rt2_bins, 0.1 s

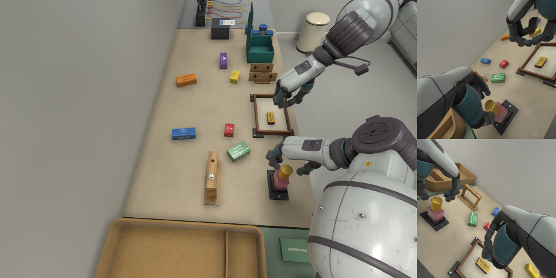R 578 -185 175, 0 0 -100, 88 48 0, 0, tips 24 48 133, 28 65 135, 9 54 85. L 535 33 151, 0 0 -100, -99 14 0, 44, tips 22 -25 153, 34 -89 155, 10 -90 155. Base. Camera 655 352 696, 21 -52 -83, -94 -33 -4

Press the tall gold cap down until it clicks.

0 128 128 128 128 128 128 255 128 128 128 128 128 128 128 128 128 128 128 128 128 128 128 162 128 128 128 128 128 128 128 128 128 128 128 128
